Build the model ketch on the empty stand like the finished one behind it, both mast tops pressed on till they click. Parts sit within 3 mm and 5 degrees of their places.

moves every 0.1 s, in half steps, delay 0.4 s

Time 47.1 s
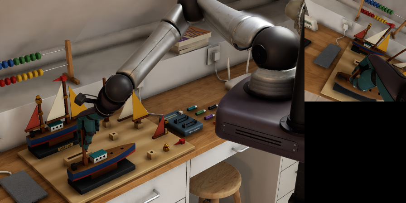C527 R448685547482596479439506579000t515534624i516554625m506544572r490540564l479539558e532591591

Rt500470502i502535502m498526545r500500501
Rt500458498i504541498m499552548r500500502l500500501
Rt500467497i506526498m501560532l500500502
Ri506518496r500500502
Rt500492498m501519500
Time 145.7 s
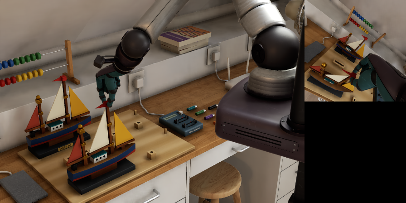C527 R466656561496600496435500576003t515534624i516560625m507544570r490540562l479539556e546548579

R502498499
R502500499
R502504501m500501498r500501499l500501499
R504506501t501505499i501495499m500500499
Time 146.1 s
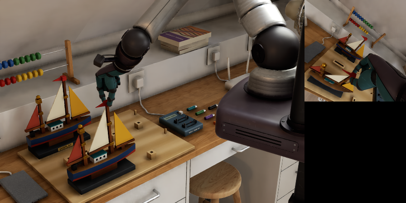C527 R466656561496600496435500576003t515534624i515560625m507544566r490541558l479540553e546547579

Rt499500500i500499500m500500501r500500501l500500501
Rt500498500i500502500r500499501l500499501
Rt500496500i500504500
Rt500494500i499506500m500500502r500500502l500500501
Rm500501504r500498503l501499504
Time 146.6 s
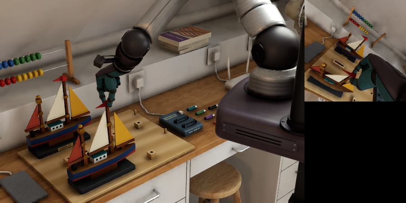C527 R466656561496600496435500576004t515534625i515561626m507544564r490542556l478541551e546548579

Ri500502500m499500504r500499506l501499503
Rm499500504l500500502
R504492501t500495500i500504500l500500502
R506480500m500500502r500500502e514492498
